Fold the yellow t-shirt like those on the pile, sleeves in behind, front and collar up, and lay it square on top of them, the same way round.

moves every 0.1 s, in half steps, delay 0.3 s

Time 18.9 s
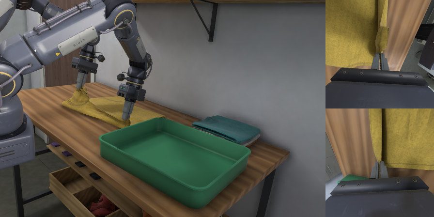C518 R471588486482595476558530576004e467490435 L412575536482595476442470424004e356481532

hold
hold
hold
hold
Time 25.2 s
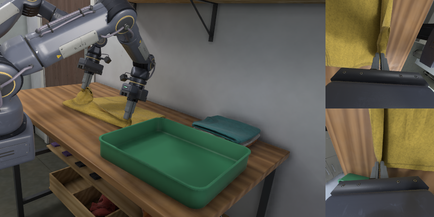C518 R473589488478593471556536574004e468496440 L418577543478593471444463426004e365491535

R505508506492500506500 L518530524494500505500
R505508506494500505500 L516532521495500504500
R504508505494500505500 L513532518495500504500
R502508503495500504500 L509530516495500504500
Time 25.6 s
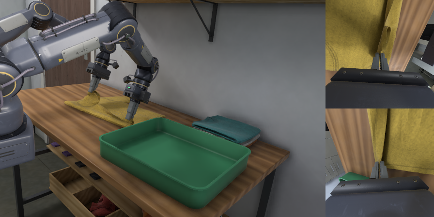C518 R475590490475590466555543572004e468502445 L423583550474590466446457428004e373503537

R502508503495500504500 L508528511495500504500
R501508502495500504500 L506526508495500504500
R500506500 L505522506
R498502501498500501500 L500512503498500501500
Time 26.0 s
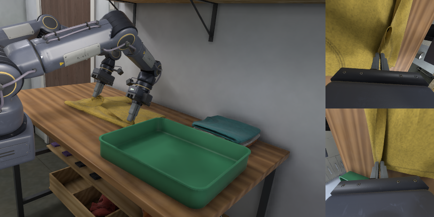C518 R476592491471588462553548570004e468507448 L426590554471588462447452430004e380515537

R499500498
hold
hold
L499500498
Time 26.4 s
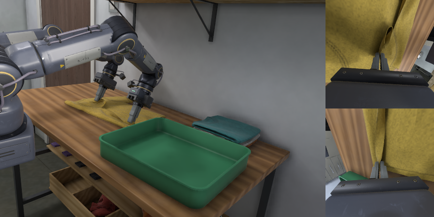C518 R476594492470586460552550569004e467509450 L427594555470587460448450431004e382521536

hold
hold
R497498500
hold
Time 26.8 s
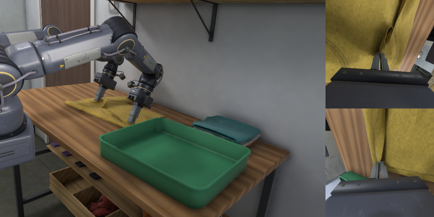C518 R476594492470586460552550569004e468509449 L427594555470587460448450431004e382521536

R496498495 L496496495
R493496490 L493494490
R490496487 L488496487
R490496487 L486498485
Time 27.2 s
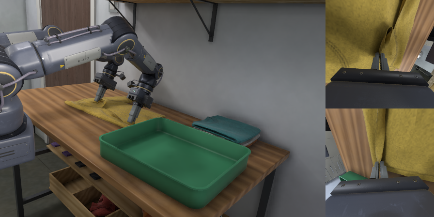C518 R476594492470586460552550569004e468509449 L427594555470587460448450431004e382521536

R492500489503500500510 L490500487501500502510
R495500494501500502508 L495500494501500502508
R498498497500500500500 L498498497
hold
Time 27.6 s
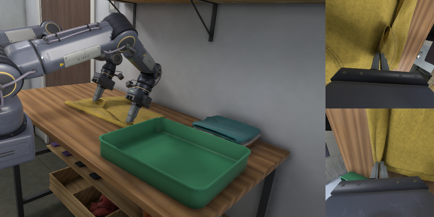C518 R474594490470587460552550569004e468506447 L425594553470587460448450431004e379517537

hold
hold
hold
hold
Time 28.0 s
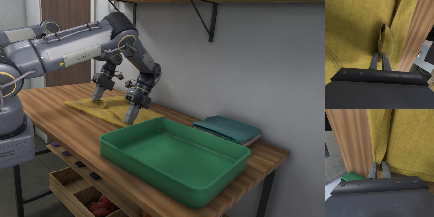C518 R474594489470587460552550569012e468506447 L425593553469587461448450431012e380516537

R500498500500500500508 L499498498500502500508
L500498500
R501496502 L501496502
R504494505 L504494505
R505494506503500498500 L505494506502498496500
R502498506506500495500 L502498506508498494500
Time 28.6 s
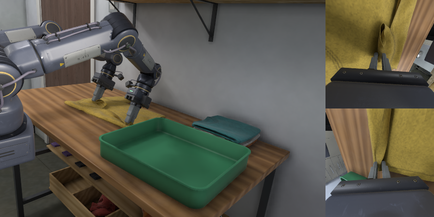C518 R474593490470587460552550569013e468506447 L425593553469586461448450431012e380517537

R504498509513500490500 L504498509513500490503
R512500516518500487500 L512500516518502487500
R516500521521500484505 L517500522521500484503
R517500522521500484500 L518500524521500484500
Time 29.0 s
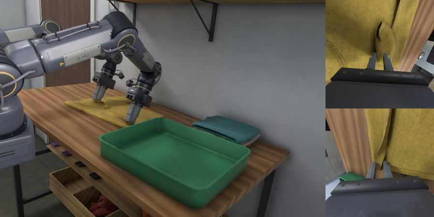C518 R476593492473590465554545571020e468504446 L427593555473590465446456429023e379514537

R516498521521500484507 L518500524521500484503
R518498521522500483500 L519500526521500482500
R517498522522500483503 L519498526521500482503
R517500522521500484500 L518498527521500484500
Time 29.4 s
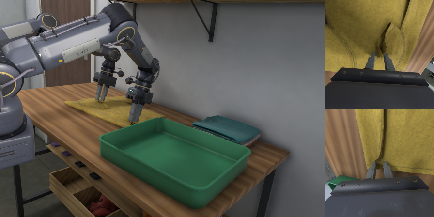C518 R479593496484596478558527577027e468499443 L431593560483596479442473423029e376508537

R517490522521500484506 L518490524521500484508
R517474522519500486500 L518474524519500486500
R514456519514500489500 L516458521514500489500
R509448516 L512448516
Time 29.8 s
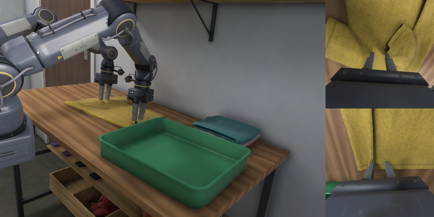C518 R483593501495600494560508580036e467495440 L435593566495600494439492421040e374503536

R506458508 L507456510
R502478503 L501478502
L499494498
hold
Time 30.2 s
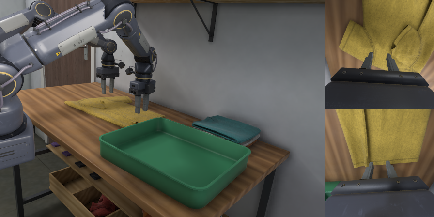C518 R486584505500600500560500580036e465490437 L438584570500600500439500421040e373498535

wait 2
B501500499
B509500492
B522500481
B532501472
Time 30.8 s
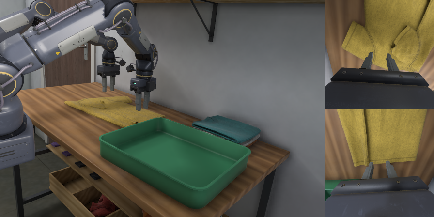C518 R486583505500600500560500580036e465490437 L438583570500600500439500421040e373498535

B533501471
B524500479
hold
hold
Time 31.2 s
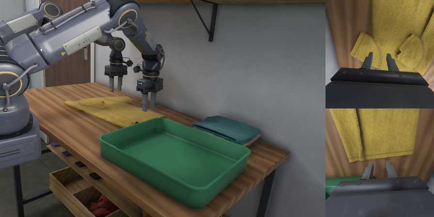C518 R498583504500600500565500576036e474490438 L454584572500600500435500424040e389499542

hold
hold
hold
hold
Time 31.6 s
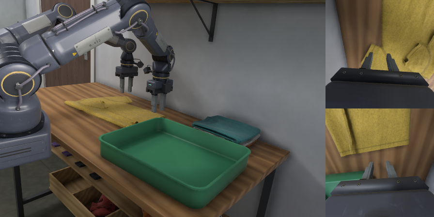C518 R502582503500600500567500574036e475489437 L459583572500600501433500426040e391498543

hold
R498498514 L493498510
R500500530500498500500 L491500524500498500500
R501504544500496500500 L487504535500496500500
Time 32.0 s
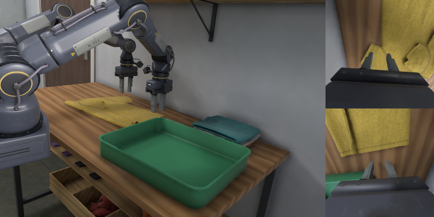C518 R502583504500600500567500574036e476490438 L460583572500600500433500426040e392498543

R500504550500494500500 L486504538500494500500
R499506551500494500500 L485504539500494500500
R500508550502494499500 L486508541500494500500
R502512549502494499500 L489512538500494500500
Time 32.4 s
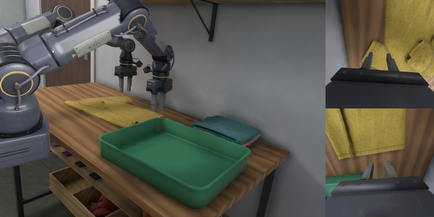C518 R503584511499600500565501576036e475495445 L458584578500600500434500425040e391501545

R504514545 L492512536500494500500
R503514538502496499500 L494514529502496499500
R503514528502496499500 L498514524502496499500
R501516522 L499516518
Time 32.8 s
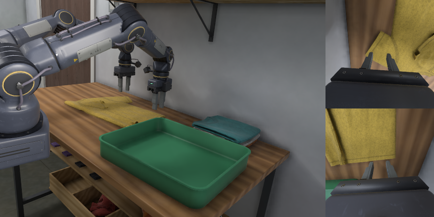C518 R503586522500600500562500578036e473503454 L456586587499600500438499422040e392507547

R499518516 L499516516
R500516510 L501516512
R501512504 L502512506
R501508502 L501508502
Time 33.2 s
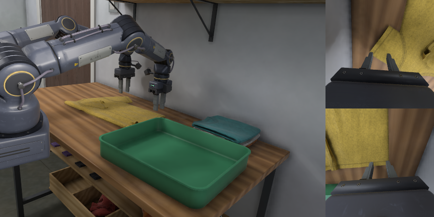C518 R504590528500600501561500580036e472509459 L455590592500600500440500420040e393513548

hold
L498498497
hold
hold
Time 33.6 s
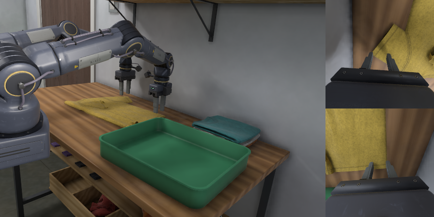C518 R504592530500600501561500580036e472511461 L456592594500600500440500420040e394516548

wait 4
R498502497 L498502497
R499508496 L498508497
R499514496497500500500 L498514497499500498500
R499516496 L499516498
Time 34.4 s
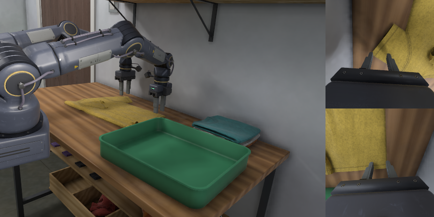C518 R504592530500600501561499580036e472511461 L456592594500600500440500420040e394515548

R498514497 L499514498
R499510496 L499510498
R499506496
hold
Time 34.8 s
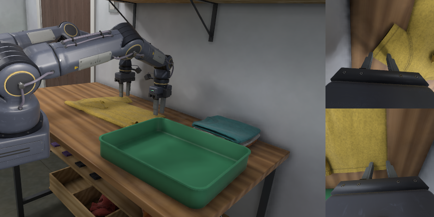C518 R504595529500600499561500580036e472513461 L456596594500600500440500420040e394517548

R499498498 L498498497
hold
hold
R499502498 L499502498
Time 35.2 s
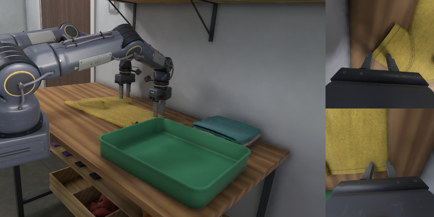C518 R504597529500600499561500580036e472514461 L456597594500600500440500420040e394518548

R499504498 L498504497
R499504498 L498506497
R499506498 L498506497
L498506497
hold
